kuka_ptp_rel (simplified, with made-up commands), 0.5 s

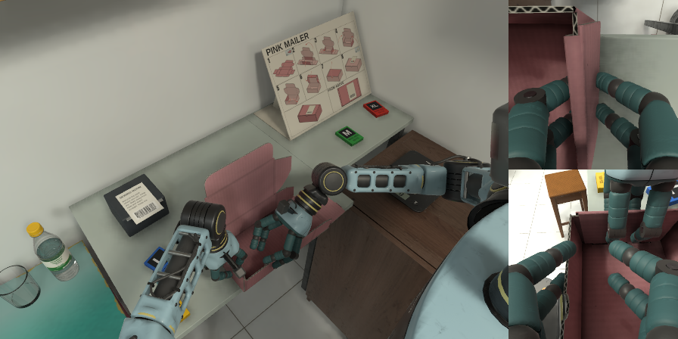R joints 24 46 -45 113 86 -51 44, 421 -32 920, 11 81 -57, 99 -14 -1, 29, tips 19 -23 131, 19 22 131, -19 23 131, -19 -31 132. L joints 66 26 -81 89 74 -80 -37, 475 38 879, -1 -17 -99, 13 98 -17, 2, tips 18 8 130, 19 -11 132, -19 -11 131, -19 8 131. Torso joints 729. Base. Camera 135 288 1639, 49 -49 -72, -72 -70 -1

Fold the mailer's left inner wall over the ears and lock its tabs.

R: PTP_REL {A1 -0.13, A2 0.12, A3 0.03, A4 0.14, A5 0.00, A6 0.07, A7 -0.01}
R: GRIP(29.6)
R: SET_ring({ring_x 0.0, ring_y 7.2, ring_z -2.4})
L: GRIP(0.0)
